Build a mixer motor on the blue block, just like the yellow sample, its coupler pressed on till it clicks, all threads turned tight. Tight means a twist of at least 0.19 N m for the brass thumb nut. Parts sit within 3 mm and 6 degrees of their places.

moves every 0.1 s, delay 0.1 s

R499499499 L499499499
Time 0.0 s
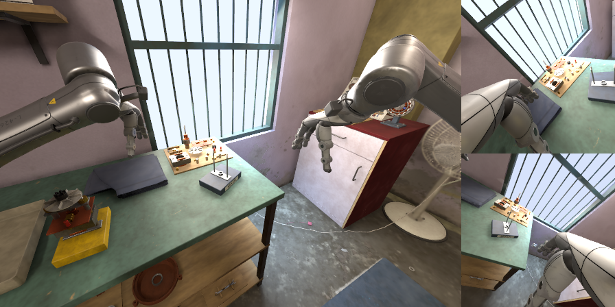C530 R553561353500600500477500597104t509490633i525612635m507613635r489613631e634547304 L430560367500600500524500403104t509510633i525388635m506387635r489387631e373548292 E487530

E510501
E534504
R500499498 E568509
E599513
L499499498 E618515
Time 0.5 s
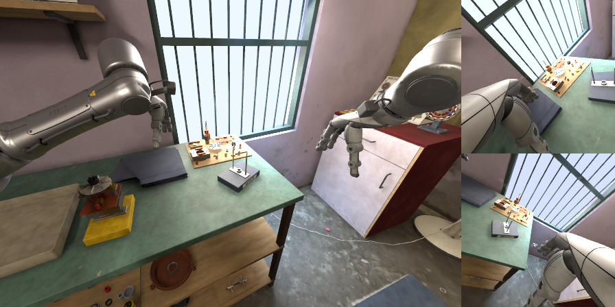C532 R573561343500600500493500600104t509490633i525612635m507613635r489613631e644547281 L454559377500600500507500400104t509510633i525388635m506387635r489387631e385547312 E496531

E620515
E603513
E569509
hold
hold
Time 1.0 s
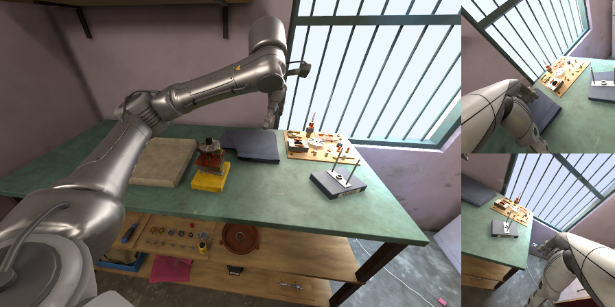C535 R621559290500600500545500589104t509490633i525612635m507613635r489613631e651545200 L536558380500600500455500411104t509510633i525388635m506387635r489387631e444546359 E527535

hold
hold
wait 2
L494499502
L488499505
L480499509
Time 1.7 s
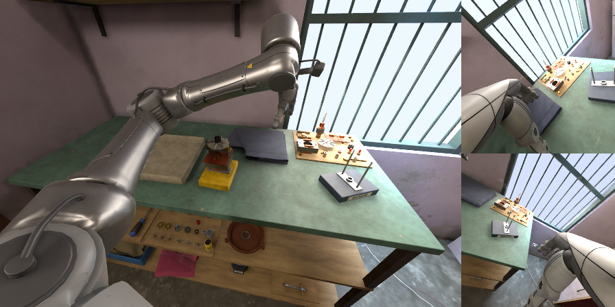C536 R622559286500600500547500588104t509490633i525612635m507613635r489613631e650545196 L539557379500600500453500412104t509510633i525388635m506387635r489387631e445546360 E529536

L475500512
L477500511
L484499507
L492499503
L497499501
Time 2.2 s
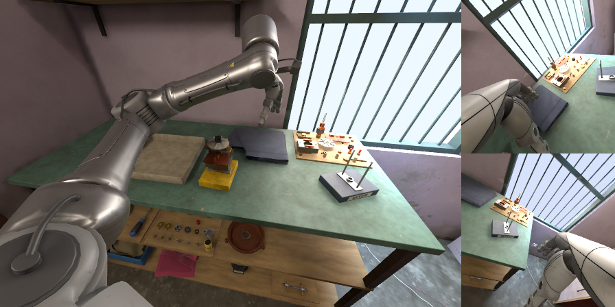C536 R622559286500600500547500588104t509490633i525612635m507613635r489613631e650545196 L530558384500600500453500412104t509510633i525388635m506387635r489387631e437547359 E529536

hold
hold
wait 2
L498499499
L497498499
hold
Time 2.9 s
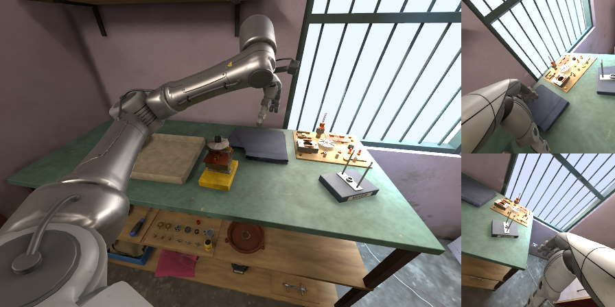C536 R622559286500600500547500588104t509490633i525612635m507613635r489613631e650545196 L529557384500600500453500412104t509510633i525388635m506387635r489387631e437547359 E529536

hold
hold
B501498503
B506491513
B513480526
B520470540
